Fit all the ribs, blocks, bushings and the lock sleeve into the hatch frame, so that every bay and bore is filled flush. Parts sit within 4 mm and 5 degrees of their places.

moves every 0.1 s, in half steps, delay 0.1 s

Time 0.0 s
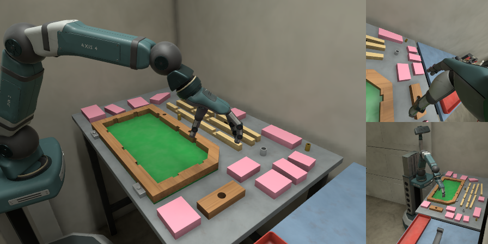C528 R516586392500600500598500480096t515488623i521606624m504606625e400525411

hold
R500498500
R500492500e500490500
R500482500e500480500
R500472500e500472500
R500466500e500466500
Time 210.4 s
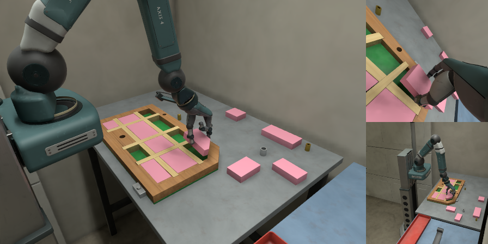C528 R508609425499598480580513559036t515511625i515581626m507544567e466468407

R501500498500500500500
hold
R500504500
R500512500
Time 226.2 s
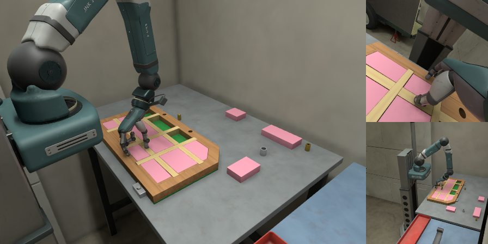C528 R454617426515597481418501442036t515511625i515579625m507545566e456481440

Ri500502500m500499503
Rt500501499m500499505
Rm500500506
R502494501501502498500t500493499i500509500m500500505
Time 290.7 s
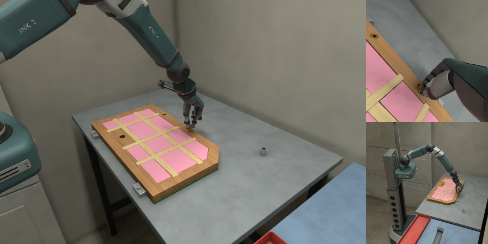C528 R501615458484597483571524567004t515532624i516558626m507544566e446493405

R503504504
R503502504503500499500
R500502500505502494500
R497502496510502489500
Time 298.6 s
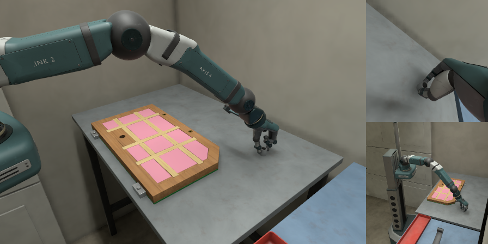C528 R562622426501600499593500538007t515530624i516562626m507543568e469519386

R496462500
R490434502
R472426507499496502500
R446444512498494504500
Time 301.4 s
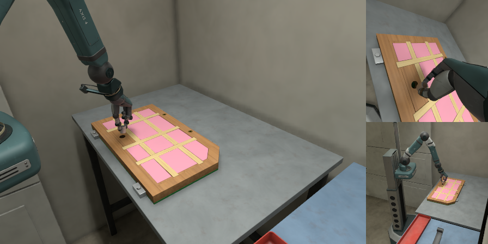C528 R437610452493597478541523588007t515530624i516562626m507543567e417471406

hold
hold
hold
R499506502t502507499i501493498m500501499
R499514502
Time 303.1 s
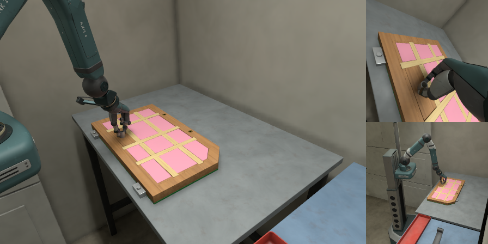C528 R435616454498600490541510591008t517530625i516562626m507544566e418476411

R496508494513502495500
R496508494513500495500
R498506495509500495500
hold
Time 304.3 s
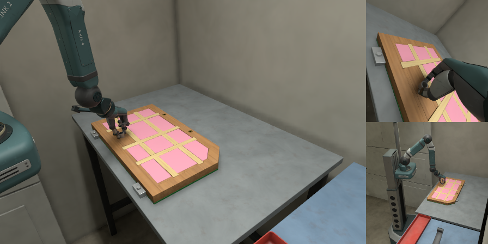C528 R435617453503600502542497591008t516531624i516562626m507544566e419478413

Rt500497500i500503500
Rt500495500i500504499
Rt500493500i500505499m500500502
Rt500493500
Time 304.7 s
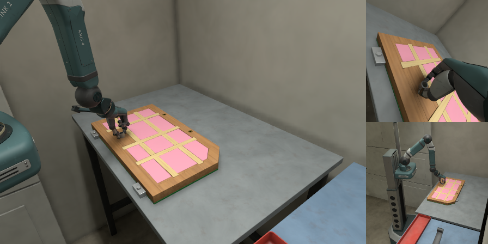C528 R435617453503600502542497591010t516530624i515566626m507544566e419478413

Rt499492501i499501500
Rt499492501m499500506
Rt499492501i500499500
R501502498
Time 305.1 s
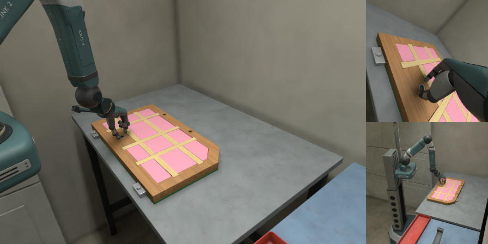C528 R435617453503600502542497591015t516527623i515569625m507544569e419478413

Rt499493502m500500502
hold
Rm500500501
R499504497t499496501m500500501
Rt499492500i500504500
R498498495t499478499i500516500
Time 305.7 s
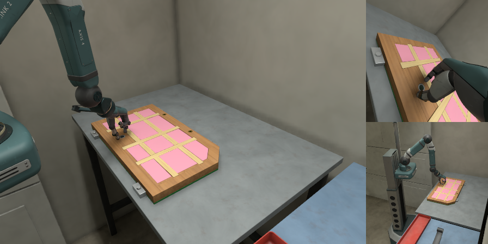C528 R435617453503600502542497591018t515523625i515568625m506544574e419478413

R496488489t500467497i500522500
R492462480500500500500t501478498i500517500
R490438475t501496500
R492424480t500506501
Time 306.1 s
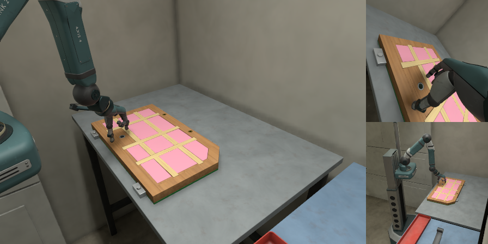C528 R434613451503600502542497591055t515496623i515588626m506544574e418474410

R497420492t500507501
R498418499
R500420500
R500428500
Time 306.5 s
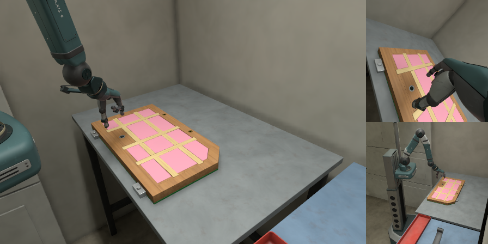C528 R433596448503600502542497591050t515502624i515590626m506544574e410461394

R500440500
R502462501
R502484501
hold
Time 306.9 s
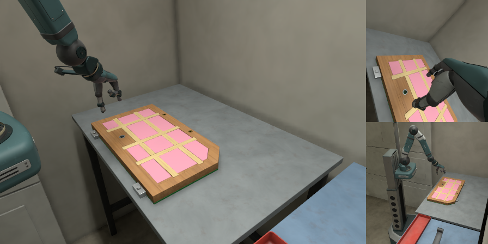C528 R433583448503600502542497591049t515503624i515590626m506544574e404454382

hold
R500500500
hold
hold
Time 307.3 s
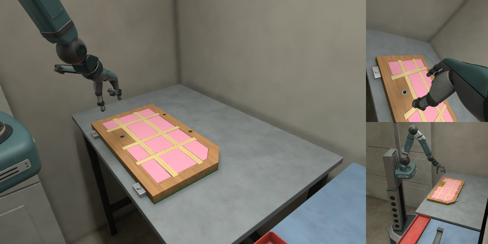C528 R433583448503600502542497591049t515503624i515590626m506544574e403454381

hold
hold
hold
hold
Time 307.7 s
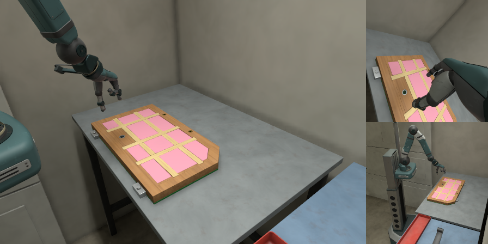C528 R433583448503600502542497591049t515503624i515590626m506544574e403454381

done
